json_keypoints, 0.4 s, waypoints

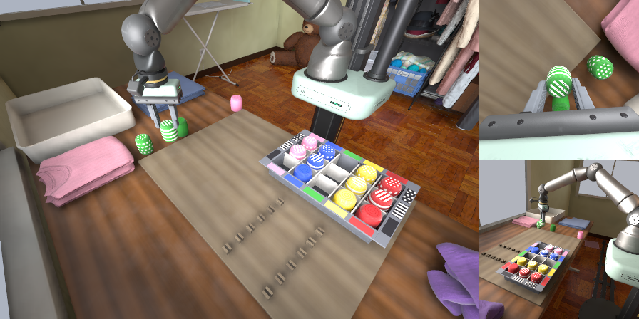R 661 -135 108, 0 0 -100, 70 -71 0, 41. Camera 862 387 450, -49 -53 -69, -73 69 -1
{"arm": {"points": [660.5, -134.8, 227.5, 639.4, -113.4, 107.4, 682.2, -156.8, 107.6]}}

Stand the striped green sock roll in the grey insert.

{"arm": {"points": [624.3, -65.2, 269.0, 606.5, -47.2, 149.0, 642.3, -83.5, 149.0]}}
